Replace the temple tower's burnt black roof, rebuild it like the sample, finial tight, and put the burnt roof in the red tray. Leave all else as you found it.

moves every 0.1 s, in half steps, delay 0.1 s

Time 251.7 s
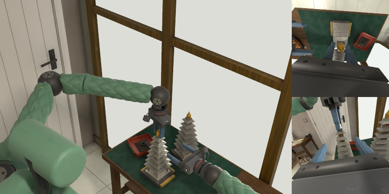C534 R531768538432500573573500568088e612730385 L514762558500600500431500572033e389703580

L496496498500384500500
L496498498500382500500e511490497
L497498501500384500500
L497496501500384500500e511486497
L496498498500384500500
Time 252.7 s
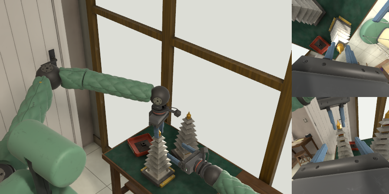C534 R531768538432500573573500568088e612730385 L513762558500600500458500409033e389694578

L496498498500384500500
L496496498500386500500e513480493
L496496498500384500500
L498494499500382500500e514476491
L496498500500384500500
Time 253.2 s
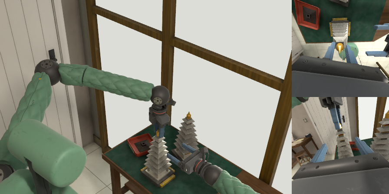C534 R531768538432500573573500568088e612730385 L514762558500600500555500417033e389688576

L497496501500380500500e515474490
L496498498500380500500
L498496499500380500500e517474489
L496498498500378500500
L496496498500380500500e518472487
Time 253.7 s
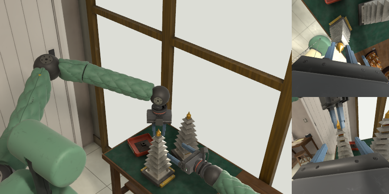C534 R531768538432500573573500568088e612730385 L514762558500600499600500507033e390679574

L496498498500380500500
L497496501502378501500e522470484
L497498501502406501467
L498496499501450498500
L496498498
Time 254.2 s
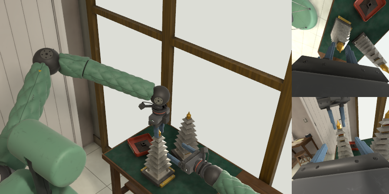C534 R531768538432500573573500568088e612730385 L514762558500600500551500586027e392670569

hold
hold
hold
L496496500500526500500e513516505
L496496500500572500500
L496496500500606500500e507544517
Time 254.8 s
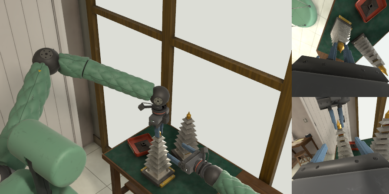C534 R531768538432500573573500568088e612730385 L514762558500600500556500583021e392670570

L497496501500618500500
L497496501500620500500e507546517
L497496501500620500500
L497496501501622498500e508544515
L497496501501622498500
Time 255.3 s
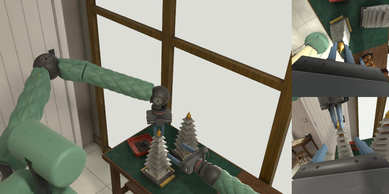C534 R531768538432500573573500568088e612730385 L513762558500600499600500499021e390680574

L500498500501622498500e510540512
L500498500500620500500
L500498500500620500500e511534508
L500498500501616498500
L501498498501616498500e509536509
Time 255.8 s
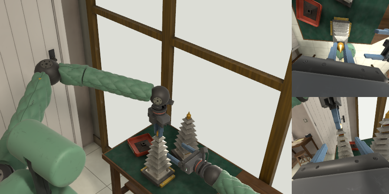C534 R531768538432500573573500568088e612730385 L513762558499600500548500412021e389688576

L501498498501616498500
L501498498500616500500e510534507
L501498498498616499500
L499498497498616499500e508530506
L499498497499614497500
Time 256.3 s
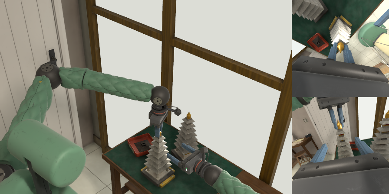C534 R531768538432500573573500568088e612730385 L513762558499600500450500413021e389695578

L499498497498616499500e511530506
L499498497500618500500
L500498496500614500500e512526504
L499498497498614499500
L497498496498618499500e510524503
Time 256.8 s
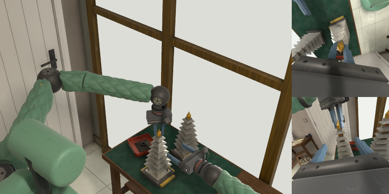C534 R531768538432500573573500568088e612730385 L513762558499600500400499506021e389701580

L497498496498616499500
L498498495500618500500e510524503
L498498495500618500500
L496498495500592500512
L496496495498552499500e511514501
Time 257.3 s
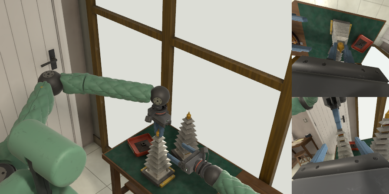C534 R531768538432500573573500568088e612730385 L514762558500600500452500588021e389705580

hold
hold
hold
hold
L497498501
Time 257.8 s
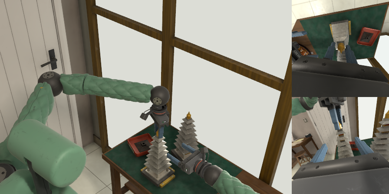C534 R531768538432500573573500568088e612730385 L513762558500600500464500593033e389705580

hold
hold
L498498499
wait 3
L496498500500454500500
L496498500500410500500e510498498
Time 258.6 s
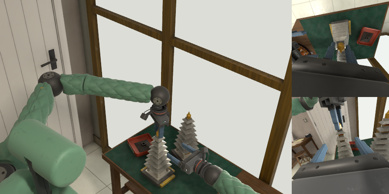C534 R531768538432500573573500568088e612730385 L514763558500600500464500593033e389705580

L496496498502388501500
L498496499502386501500e511486497
L498496499501384498500
L496496498501384498500e511490497
L496498498500384500500e511490497
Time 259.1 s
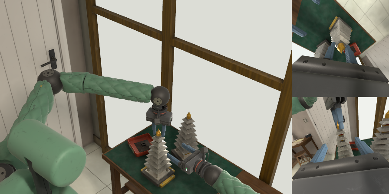C534 R531768538432500573573500568088e612730385 L514763558500600500404500529033e389701580

L498496499500384500500e512482495
L498498499500386500500
L496496498500386500500e511490497
L496496498500384500500e512484495
L496496500500384500500
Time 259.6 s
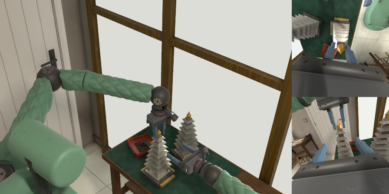C534 R531768538432500573573500568088e612730385 L514763558500600500425500434033e389697579

L496498498500384500500e512486495
L498496499500382500500
L498496499500382500500e514482494
L498498499500384500500
L496496500501384498500e513480493
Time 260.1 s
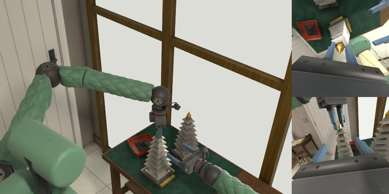C534 R531768538432500573573500568088e612730385 L514763558499600500518500402033e389690577

L496498498501386498500
L496496498500384500500e514478491
L496496498500380500500
L497496501500378500500e515476490
L497498501500380500500
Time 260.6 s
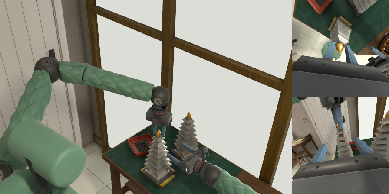C534 R531768538432500573573500568088e612730385 L514763558500600500594500466033e390683575

L498496499501382498500e517476489
L496496498501382498500e516470486
L496496498500380500500
L496498498500384500467e521474486
L498498499500426500500
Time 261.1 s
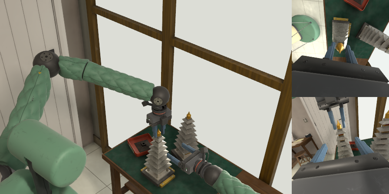C534 R531768538432500573573500568088e612730385 L514762558500600500576500565033e391674571

hold
L496498500500496500500
hold
hold
L497498501500508500500
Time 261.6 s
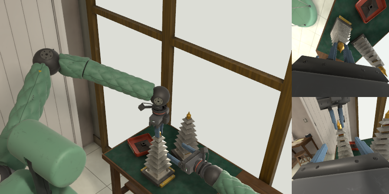C534 R531768538432500573573500568088e612730385 L514762558500600500550500586021e392671570

L497498501500548500500e509526509
L497498501500592500500
L497498501500618500500e503548520
L497498501498624499500
L497498501498624499500e505544516
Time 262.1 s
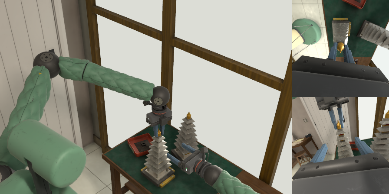C534 R531768538432500573573500568088e612730385 L513762558499600500591501541021e391676572

L497500501501624498500
L499500502501624498500e509544514
L499500502500622500500
L499500502500620500500e510542512
L500500500501620498500
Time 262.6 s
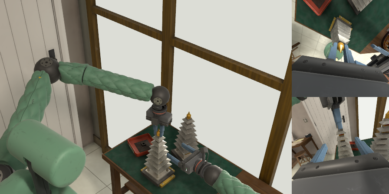C534 R531768538432500573573500568088e612730385 L513762558499600500580501440021e390685575

L500500500501618498500e509536509
L501500498499618497500
L501500498498618499500e509536509
L501500498500618500500
L501500498501616498500e510534507
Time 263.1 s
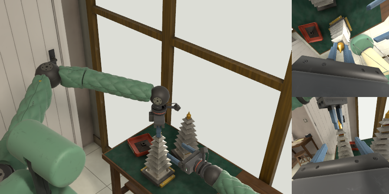C534 R531768538432500573573500568088e612730385 L513762558499600500490500401021e389692578

L499500497499618497500
L498500499498618499500e508532506
L500500500500620500500
L501500498500620500500e512526504
L499500497498618499500
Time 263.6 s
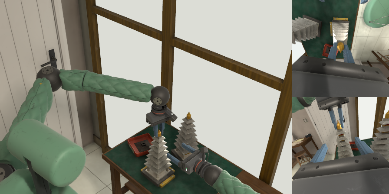C534 R531768538432500573573500568088e612730385 L513763558499600500410499457021e389698579

L499500497499618497500e509530505
L499500497499618497500
L497500496500618500500e512528504
L497500496500616500500
L498500495498618499500e510524503
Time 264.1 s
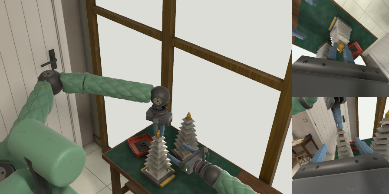C534 R531768538432500573573500568088e612730385 L514763558500600500421499562021e389703580

L497500496498612499512
L497500496500574500500
L497498496500530500500
hold
hold
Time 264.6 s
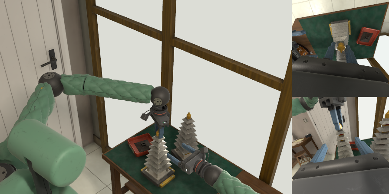C534 R531768538432500574574500568088e612730385 L514763558500600500463499593033e389705580

L496498500
hold
hold
hold
L496498498500456500500e510500498
L496498498500410500500
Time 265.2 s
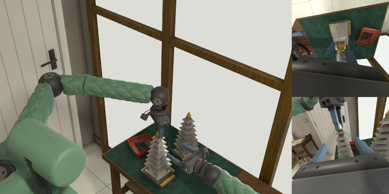C534 R531768538432500573573500568088e612730385 L514763558500600500462500592033e389705580

L497496501501386498500e508490498
L497496501501384498500
L498496499500386500500e511488497
L496498498500384500500
L496496498500384500500e509484496
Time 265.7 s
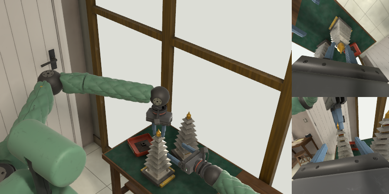C534 R531768538432500573573500568088e612730385 L514763558500600500404500529033e389702580

L496496498500384500500
L498496499500384500500e514486496
L498498499500384500500
L498496499500386500500e514488496
L496498498500384500500
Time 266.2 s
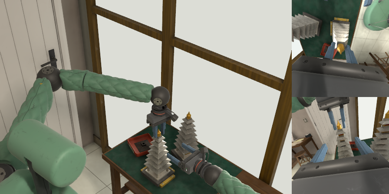C534 R531768538432500573573500568088e612730385 L514763558500600500425500434033e389697579

L496496498501384498500e510480494
L496496498500384500500
L496496500500384500500e514484494
L498498499500384500500e514484494
L497498501500386500500
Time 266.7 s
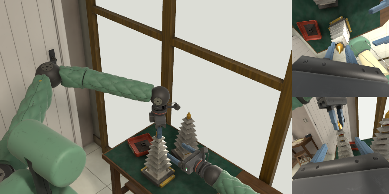C534 R531768538432500573573500568088e612730385 L514763558500600500518500402033e389691577

L498496499500384500500e515482492
L496498498500384500500
L496496498501386498500e514478491
L496496500501384498500
L496496500500382500500e517474489
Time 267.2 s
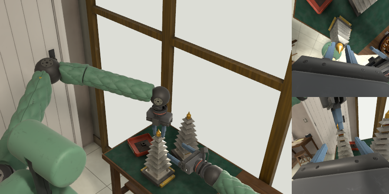C534 R531768538432500573573500568088e612730385 L514763558500600500597500474033e390682575

L496498498500380500500
L498496499500378500500e518472487
L498496499500378500500
L498496499500386500467e519472485
L496498498501420498500
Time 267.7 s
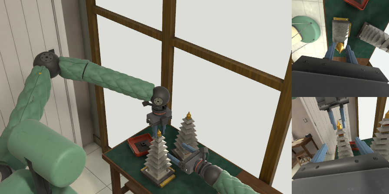C534 R531768538432500573573500568088e612730385 L514763558500600500577500563033e391675572

hold
L497496501500494500500
L497496501500506500500
L497496501500544500500
L497496501500588500500e505540516
